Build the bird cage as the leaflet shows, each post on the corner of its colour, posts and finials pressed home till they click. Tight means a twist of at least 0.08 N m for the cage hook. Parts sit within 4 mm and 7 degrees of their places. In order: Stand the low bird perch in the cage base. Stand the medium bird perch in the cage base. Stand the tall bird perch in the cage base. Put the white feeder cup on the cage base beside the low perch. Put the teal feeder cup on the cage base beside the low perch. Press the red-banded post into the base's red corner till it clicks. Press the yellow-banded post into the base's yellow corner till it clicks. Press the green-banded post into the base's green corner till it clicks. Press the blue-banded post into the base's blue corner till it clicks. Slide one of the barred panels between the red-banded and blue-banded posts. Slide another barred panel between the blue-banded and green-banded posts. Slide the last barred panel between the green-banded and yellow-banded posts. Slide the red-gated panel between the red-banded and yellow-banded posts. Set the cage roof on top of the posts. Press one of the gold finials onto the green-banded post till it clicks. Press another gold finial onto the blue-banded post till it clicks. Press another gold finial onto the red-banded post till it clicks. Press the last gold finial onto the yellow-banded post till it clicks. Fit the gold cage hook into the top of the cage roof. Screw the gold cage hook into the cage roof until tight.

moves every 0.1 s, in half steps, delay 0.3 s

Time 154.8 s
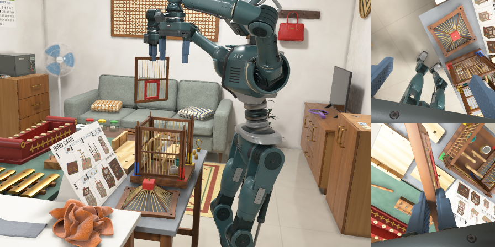C514 R464541716500600501566501425011e505504775 L490529573500600500434500575110e562493562

R573502420500468498500e487478458
R572504418498468500500e486478454
R571508420498468500500e485480447
R571514422500468500500e485480441
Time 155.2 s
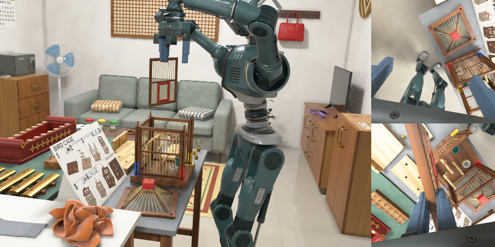C514 R480541699500600501582500443011e503499768 L490529573500600500434500575110e562493562

R571518422500468500500e486482435
R568520425498470500500e486484433
R563522430498472498500e488488434
R552520444500476498500
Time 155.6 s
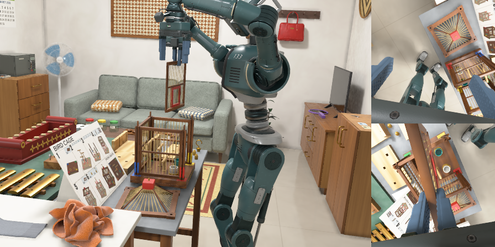C514 R497544679499600500594501467011e500495755 L490529573500600500434500575110e562493562

R538514457500482500500
R522508474498490500500
hold
hold
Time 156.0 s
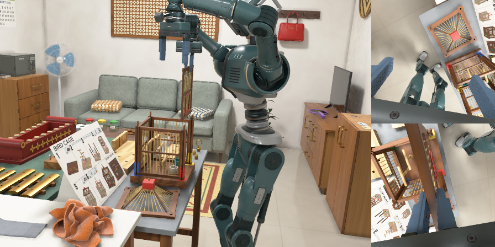C514 R506547669500600500598500481011e498493743 L490529573500600500434500575110e562493562

R500498500
hold
R500502498
R500506500502500502500
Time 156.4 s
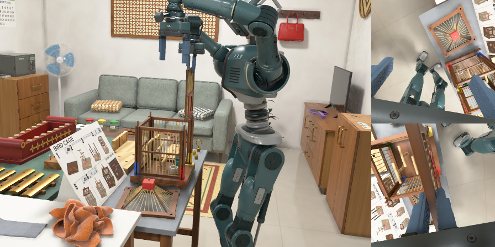C514 R507548668500600500598500482011e498493742 L490529573500600500434500575110e562493562

R500510500
R500512500
R500512500500498500500
R500512500
